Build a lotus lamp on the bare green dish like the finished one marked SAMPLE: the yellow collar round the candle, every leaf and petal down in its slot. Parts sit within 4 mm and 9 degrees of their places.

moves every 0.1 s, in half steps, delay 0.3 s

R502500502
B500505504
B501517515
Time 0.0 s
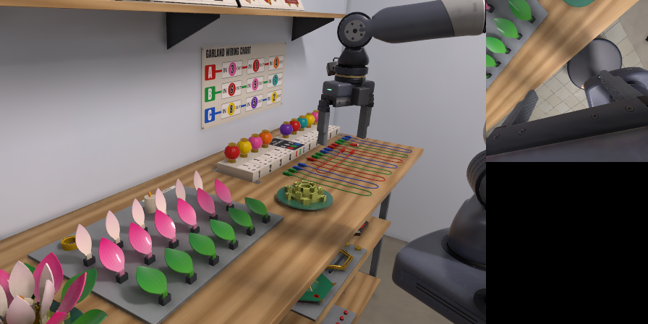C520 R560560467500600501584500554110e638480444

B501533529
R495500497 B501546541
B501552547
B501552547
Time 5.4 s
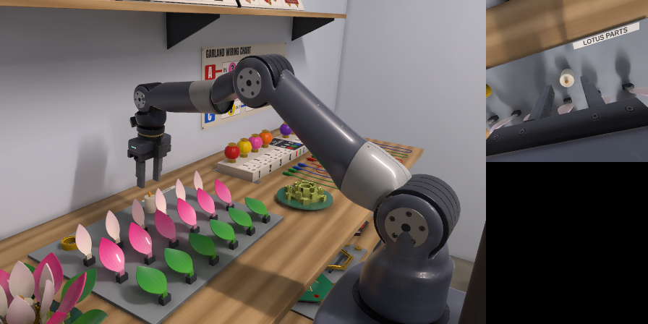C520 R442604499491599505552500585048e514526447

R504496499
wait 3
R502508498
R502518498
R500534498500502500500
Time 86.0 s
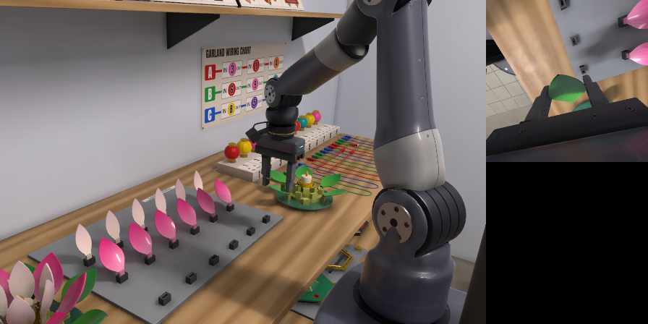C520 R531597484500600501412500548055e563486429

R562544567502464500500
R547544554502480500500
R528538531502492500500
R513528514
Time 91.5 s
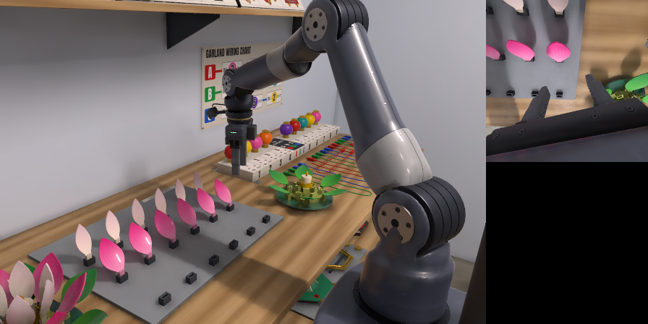C520 R499595507504600499534500594064e542502447

R493518497
R500508498
hold
hold
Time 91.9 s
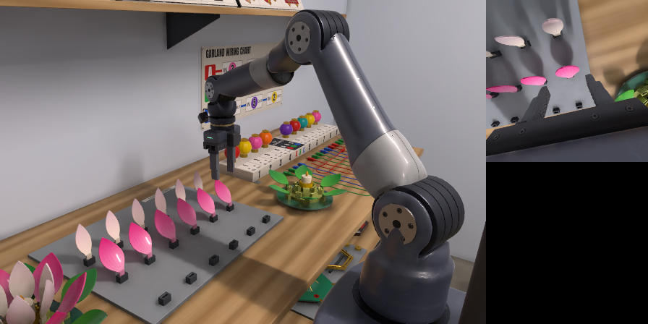C520 R491601507504600497552500585064e537506450

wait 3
R504498499
hold
hold
R502498500
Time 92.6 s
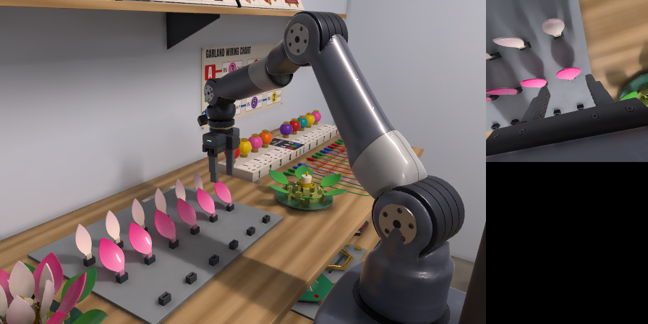C520 R491602507504600498552500586064e537506450

hold
R502500500
R502506502502502500500
R505518505
R503538506
R502554502
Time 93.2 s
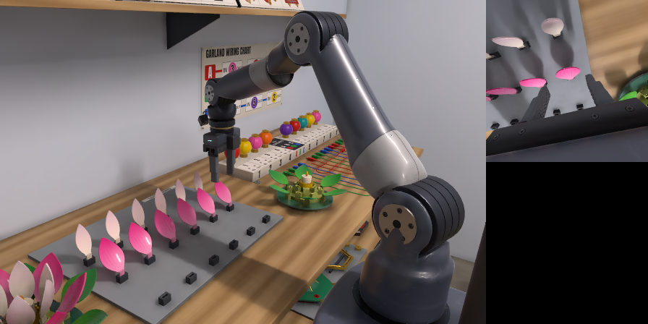C520 R492602507504600498552500586064e537506450

R502556500
R502550498
R502536498
R502522500500500500482
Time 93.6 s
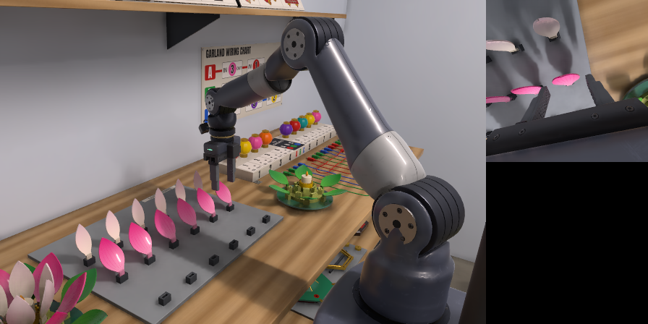C520 R492611508504600498552499585064e535510453

hold
hold
R500498498
hold
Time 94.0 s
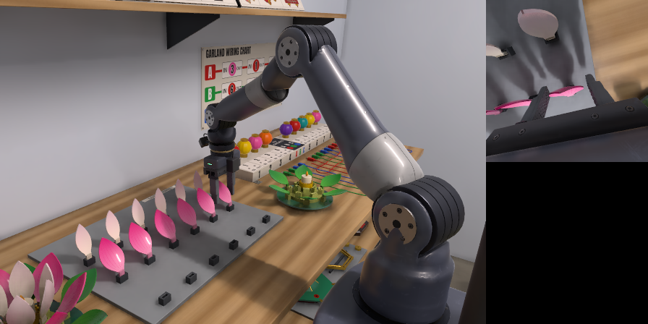C520 R492618508504600498552499585059e534513455

hold
hold
R502494498
R502488498
R502478498
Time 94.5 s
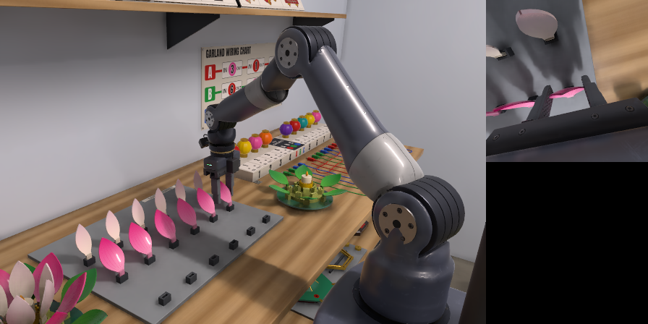C520 R492618508505600498552499585051e534513455

R502468500
R512458508500504502500
R528452519500506502500
R554454534500514500500
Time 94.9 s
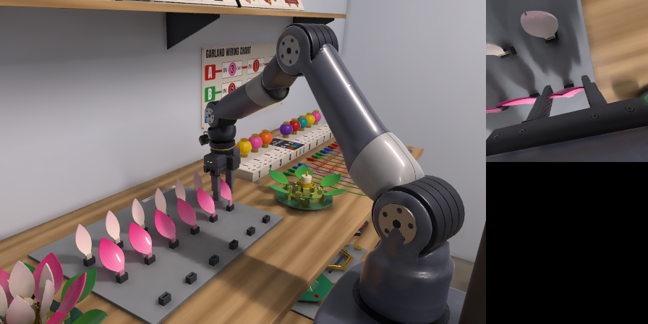C520 R492614508504600498552499585051e535511453

R577456550500524502500
R593466561500530502500
R603472569502532502500
R606480573502534502500
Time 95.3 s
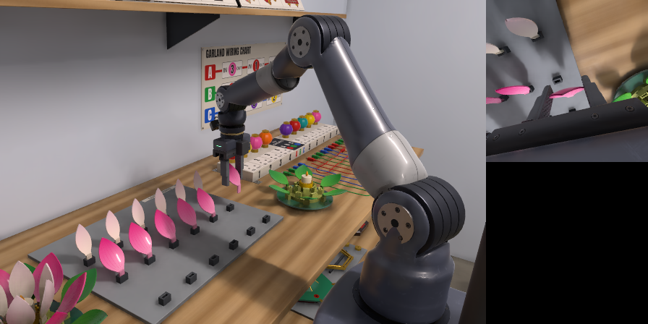C520 R502605515503600498561500579051e542507454

R606488571502534502500
R606498571502532502500
R601508568502530500500
R584518555502524500500
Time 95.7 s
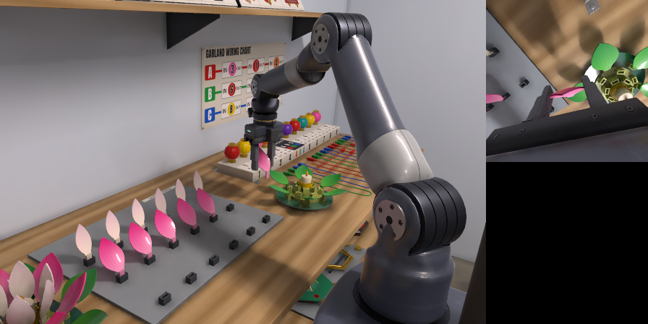C520 R525600531501600499579500561051e554507460

R563528541502516500500
R535530522502508500500
R514526508
R502512500
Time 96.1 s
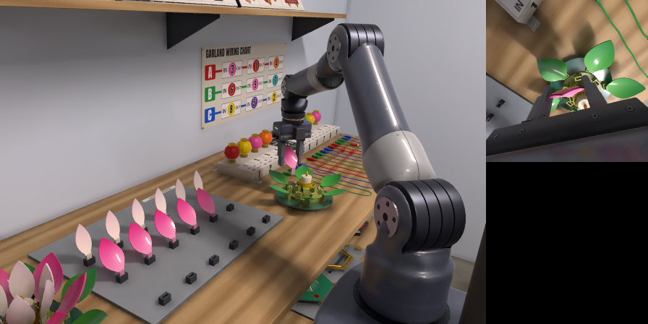C520 R543604543500600499589500546051e562512468

R500502500
hold
hold
hold
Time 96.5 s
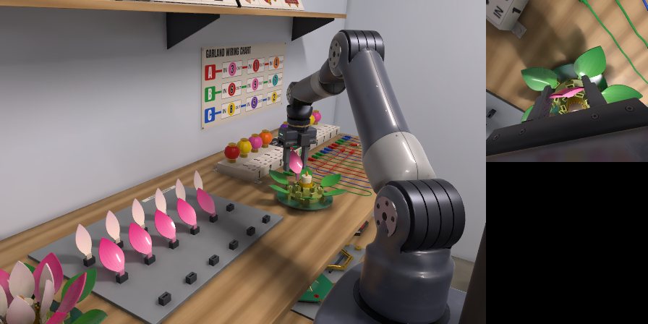C520 R545608545500600500589500545051e562514470

hold
R500498498
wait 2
R500500498
R500506500500500498500
R500510500
R500510500502498498500
R500508498
R500510498500500500500
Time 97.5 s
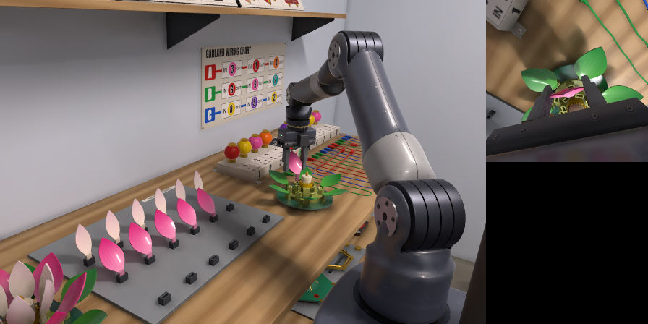C520 R545609545501600500589499545051e562515470

R502510498
R500512498
R499510496
R499510496
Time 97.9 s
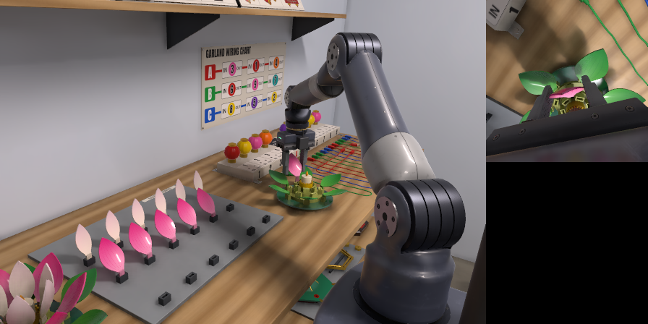C520 R545611545502600500589498546051e561516471

R500508498
hold
hold
hold
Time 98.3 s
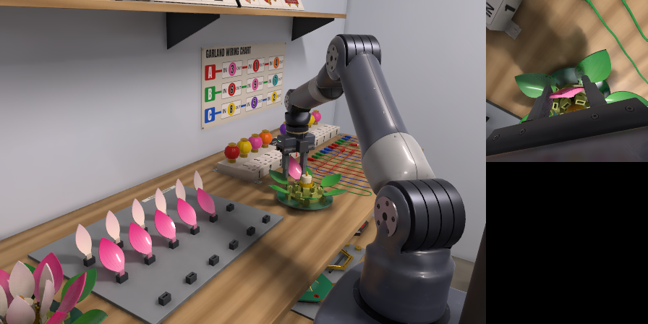C520 R545613545502600500589498546051e561517472

R499500496500500500510
hold
hold
hold
R502490500
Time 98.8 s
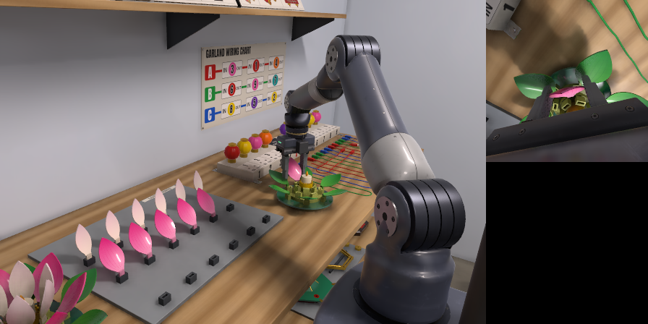C520 R545614545502600500589498546061e561517472

R500478500
R500456500
R500430498
R482420483500496500500
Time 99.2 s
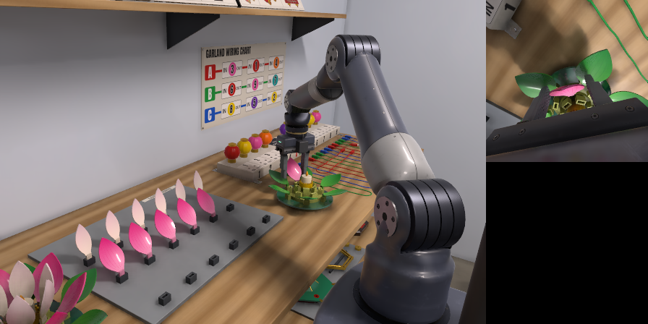C520 R545612545502600500589498546061e561516471

R451432457500490500500
R426450435498484500503
R414466425498480500500
R411480422498478500500
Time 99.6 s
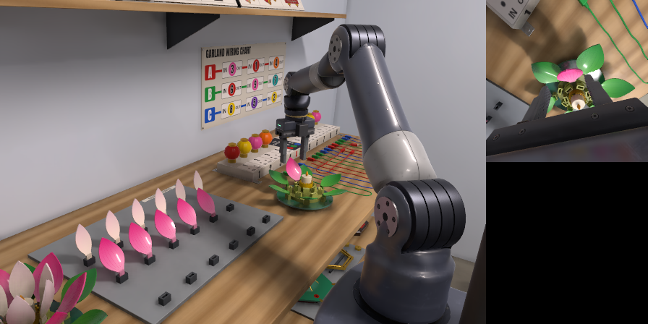C520 R540597541502600500587498549061e560509465

R409488420498476500500
R409492420498474498500
R411498422498476498500
R409502420498476500500
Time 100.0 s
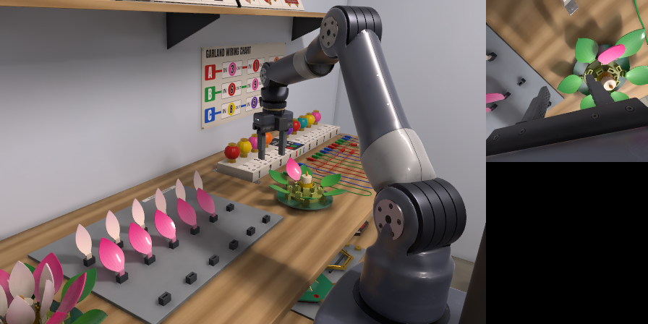C520 R518592522502600499577499564064e553502454

R409506422498476500500
R414510425498476500500
R414516425498476500500
R424524433498480500500
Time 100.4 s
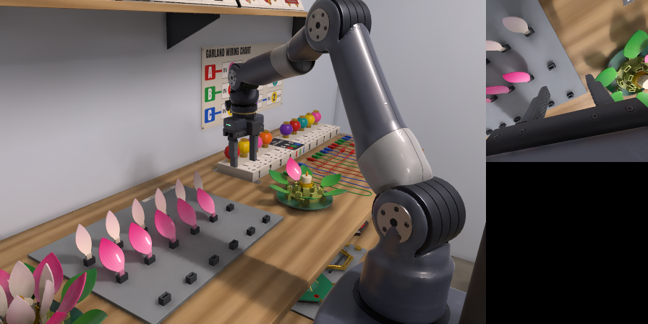C520 R501592508503600499565499576064e544500446

R441530448498488500500
R463532465498492500500
R482526483
R495518493
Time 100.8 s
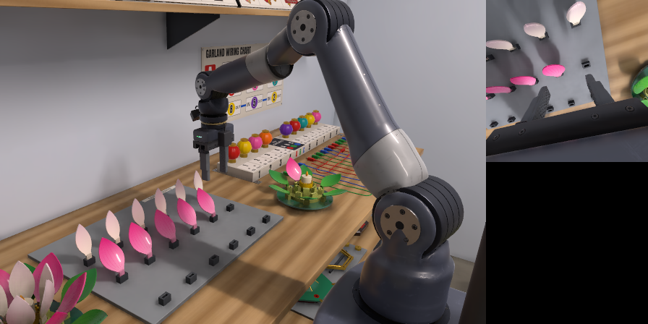C520 R484598494504600498554499584064e536502442

hold
hold
hold
hold
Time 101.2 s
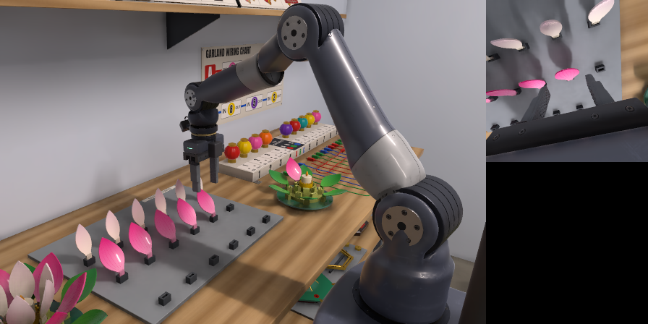C520 R481602491504600498552500585064e533503442

hold
R504498501
hold
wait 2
R502508502
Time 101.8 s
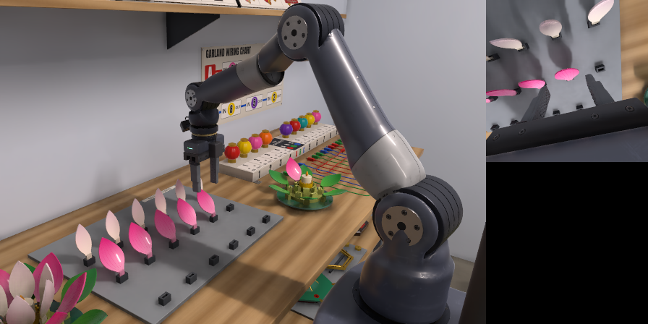C520 R482602491504600498552500585064e534503442

R504520501
R504538501
R502552500
R502556500
R502548500
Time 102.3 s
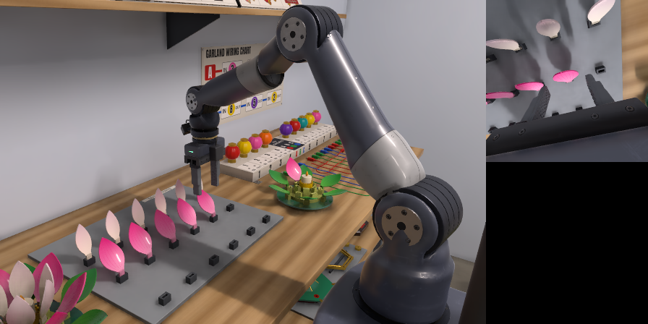C520 R482606492504600498552500585064e533505443

R502534500
R502520498502500500482
R502508498
R502500500500500500500
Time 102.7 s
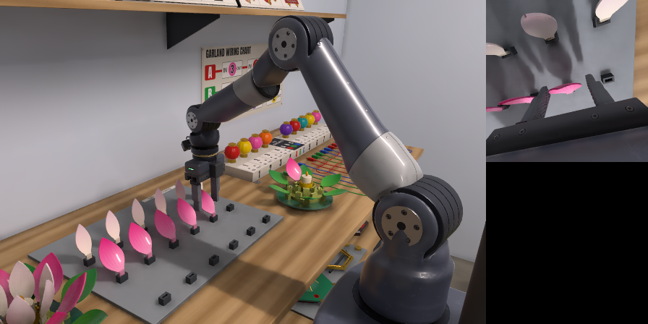C520 R482617492504600498552500585064e530509446

hold
hold
R502494500
R502488500
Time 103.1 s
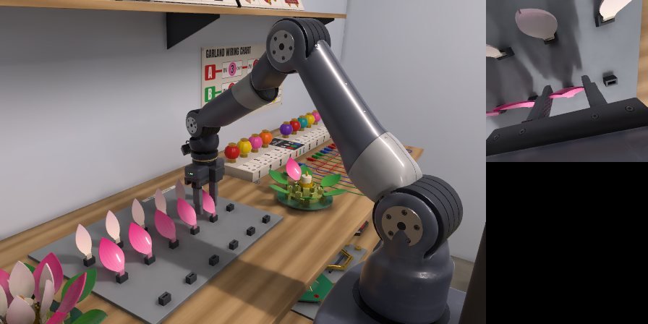C520 R482618492504600498552500585051e529509446

R502478500
R502470502
R512462508500502500500
R525454515500508500500
R546452528500518500500
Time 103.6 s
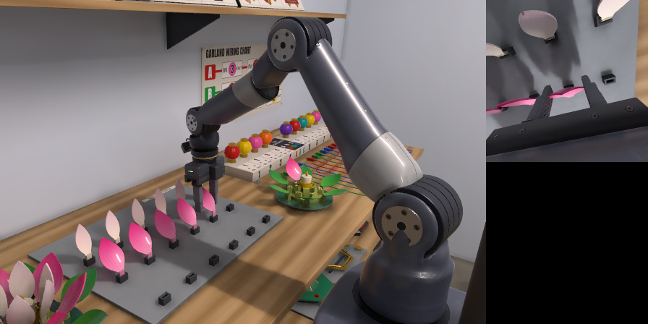C520 R482615492504600498552499585051e530508445

R565452538500530500500
R577456548500542500500
R584458555500552500500
R586464556502554502500
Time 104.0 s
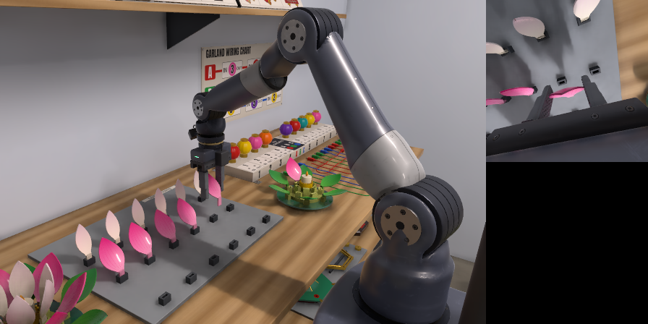C520 R489606496504600498560499580051e538503445

R591464558502556502500
R590470556502554500500
R591474558502554500500
R589478558502554500500
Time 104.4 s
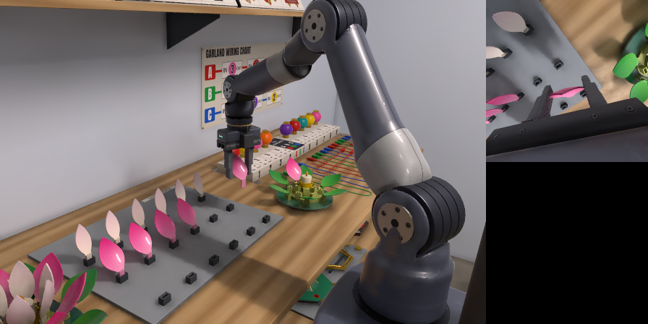C520 R507597508501600498586500551051e549499448

R591480560502556500500
R591486560502554500500
R593492561502556500500
R593498559502554500500
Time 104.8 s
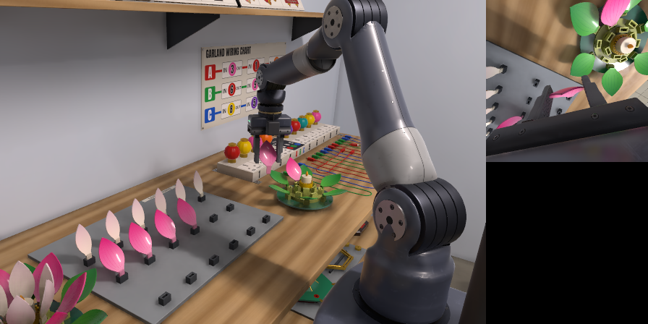C520 R527592521500600498599500512051e558499452

R593506559502554500500
R588526556502550498500
R579544550502542498500
R554558534502528500500
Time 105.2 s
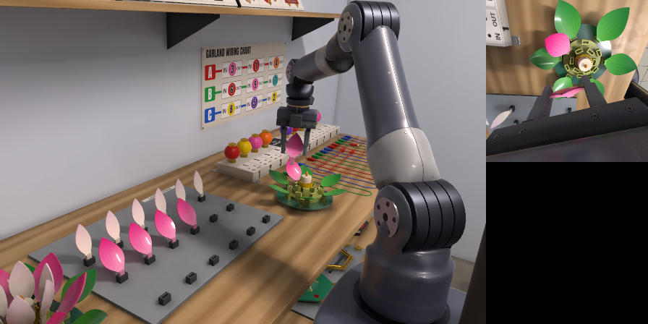C520 R547591535499600499595501470051e566502459

R528564517502514500500
R509552504
R502532498
R499514496
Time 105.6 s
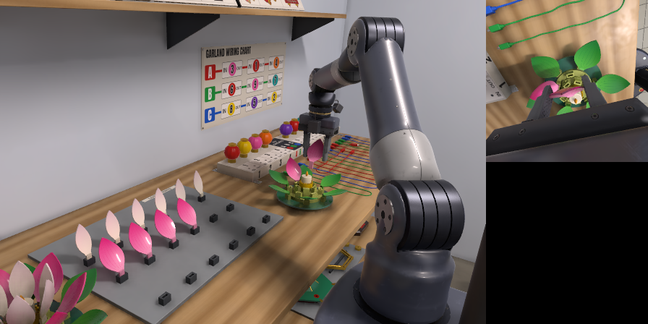C520 R561601544499600500584500446051e571510467

hold
hold
hold
hold
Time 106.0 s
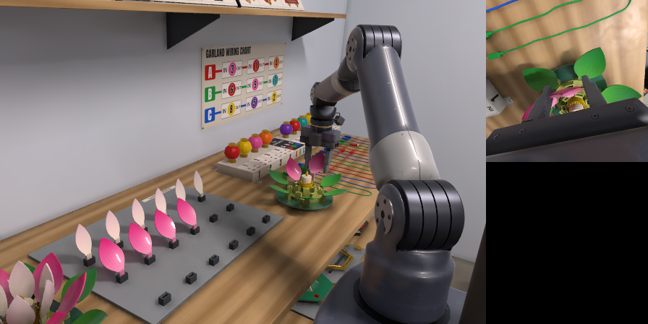C520 R562607544500600500583500445051e570511469

hold
R498498498
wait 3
R502502498
R502506498498500498500
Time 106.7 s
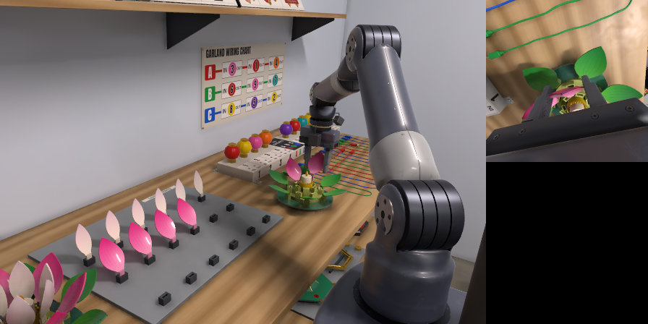C520 R562607544500600500584500445051e570511469

R502510498
R500510498
R502510498
R502510498
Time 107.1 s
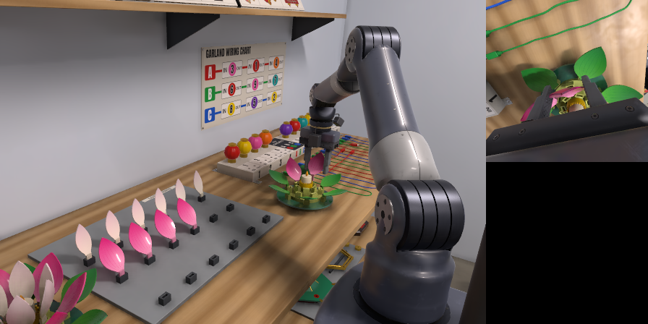C520 R562609544501600499584499445051e570512469

R500510498
R500510498
R500510500
R500510500
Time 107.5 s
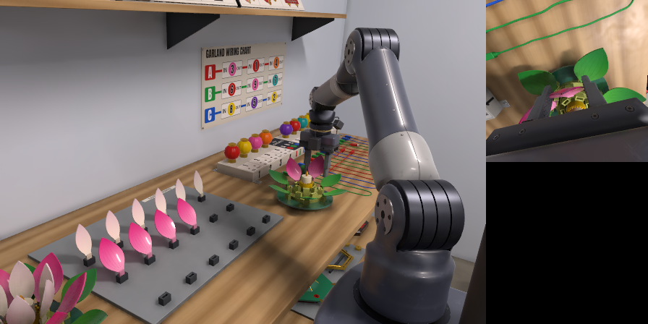C520 R562611544501600499584499445051e570513470

R500508500
hold
hold
R498498498500500500510
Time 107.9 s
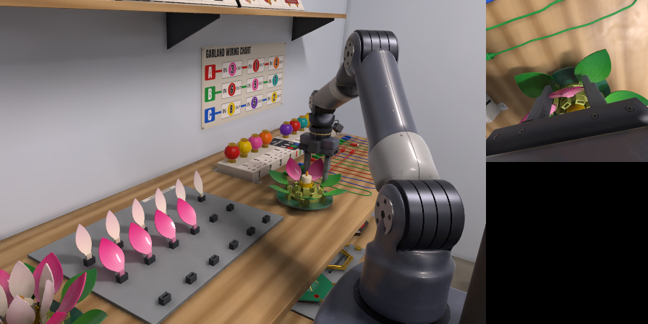C520 R562613544501600499584499445051e570514471

hold
hold
hold
hold
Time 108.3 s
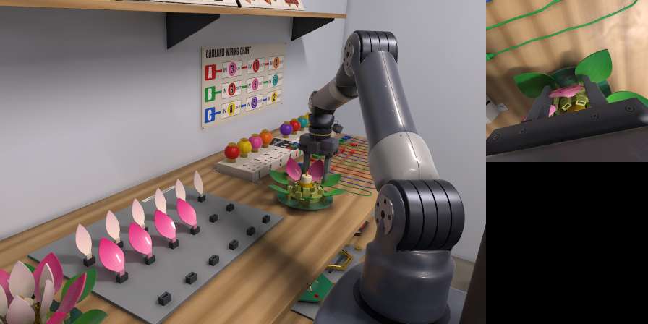C520 R562614544501600499584499445061e570514471

R502490498
R502474498
R497448494
R488426490500498500500
R459428469500486500500
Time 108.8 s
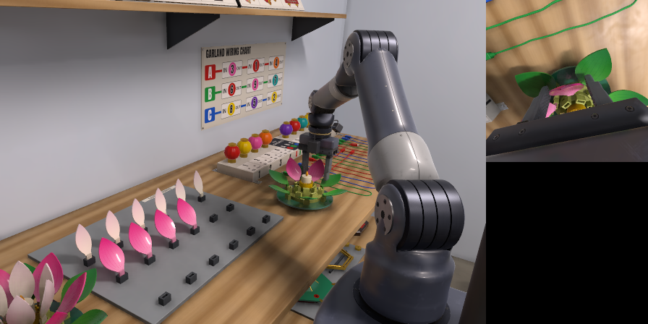C520 R562611544501600499584499445061e570513470

R426446443500472500500
R409466428498460500500
R406476425498452502503
R408482426498448502500
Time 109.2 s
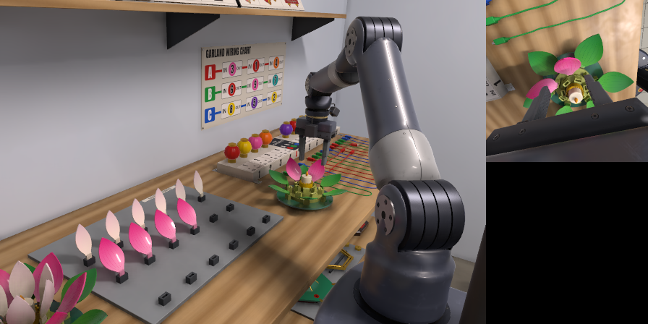C520 R553598538501600499589499454061e567505462

R408486426498446500500
R406490427498446500500
R406494427498448500500
R409496428498448500500
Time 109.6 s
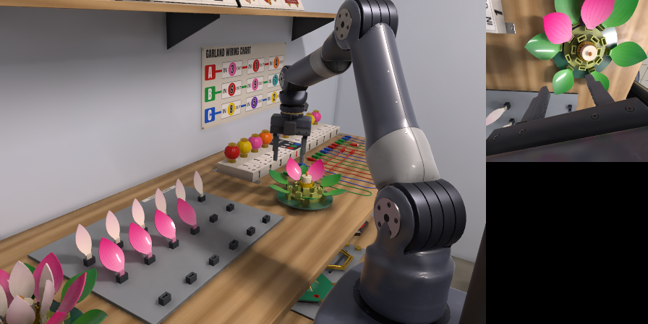C520 R533593522501600498600499491064e559498451

R408496426498446500500
R408498426498446502500
R409502428498448502500
R409504428498448500500
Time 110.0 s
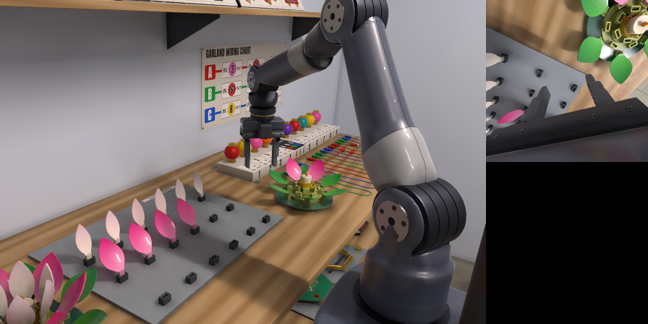C520 R512593506502600498595498531064e551495443

R407506429498446500500
R409510430498448500500
R413514431498452500500
R423520438498464500500
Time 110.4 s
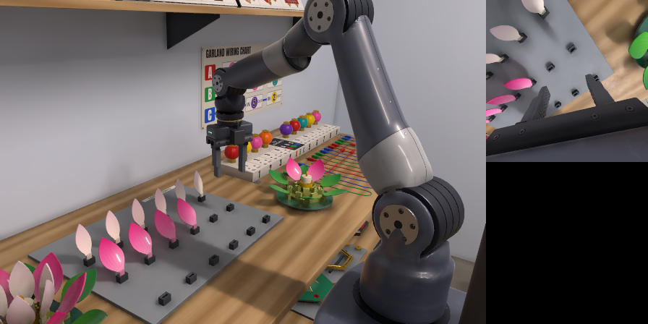C520 R491594490503600498575499566064e542496437

R437526449498478500500
R459526467500488500500
R480524483
R495516495
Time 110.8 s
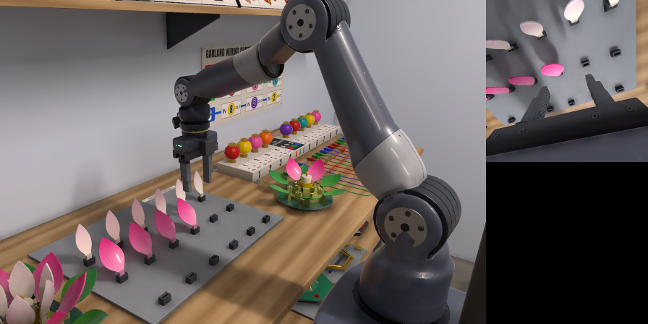C520 R474598477504600498554499584064e532500434

hold
hold
hold
hold
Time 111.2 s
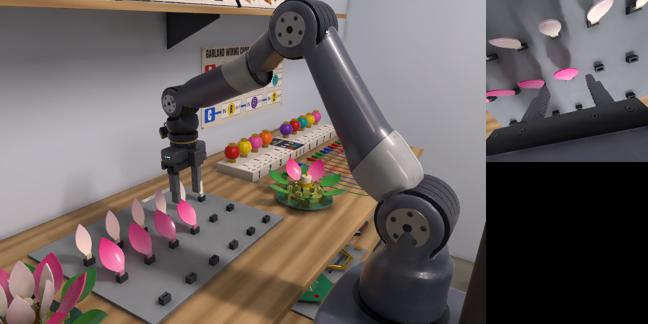C520 R471602475504600498552499585064e529502434

hold
R504498501
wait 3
R500508500
R500520500498500502500
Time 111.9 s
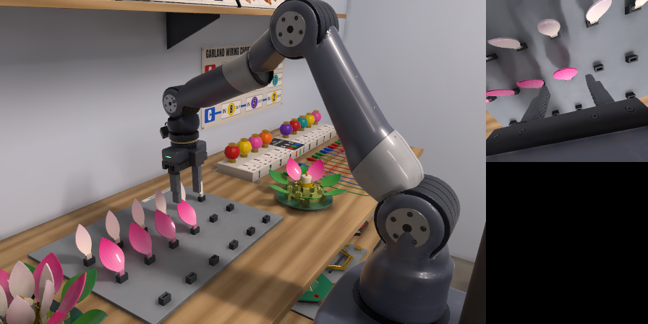C520 R472602475504600498552499585064e530501434

R500538500
R502552500
R502556500
R502548500
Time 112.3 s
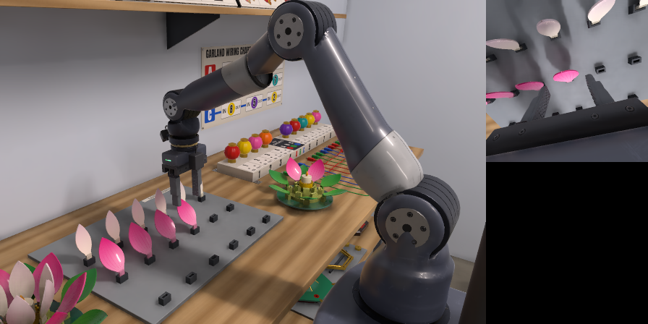C520 R471606475503600498552500585064e528503435

R502534500
R502522498500500500482
hold
R502502500
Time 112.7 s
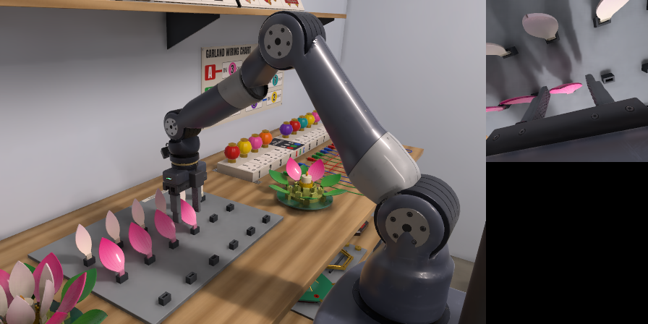C520 R471617475504600498552500585064e525507438

hold
R502498500
R502494500
R502488500
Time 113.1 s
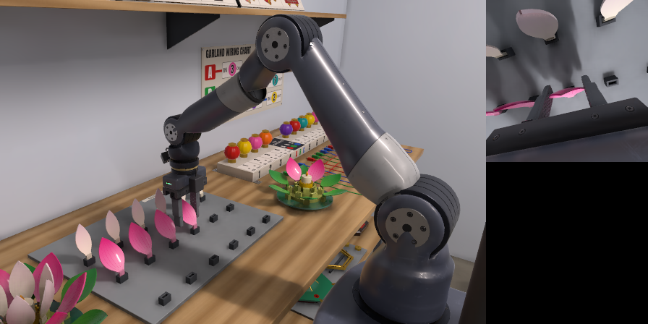C520 R471618475504600497552500585051e524508438

R502480500
R502472502
R510464508
R522458518500498500500
R541458533500492500500
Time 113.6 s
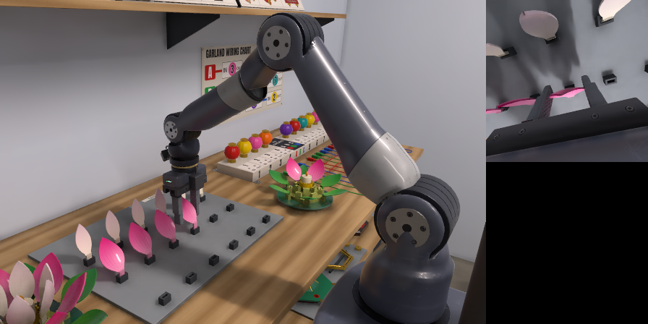C520 R471615475503600498552500585051e525506437

R561464549500488500500
R576470565502484502500
R586474575502480502500
R593476580500478502500
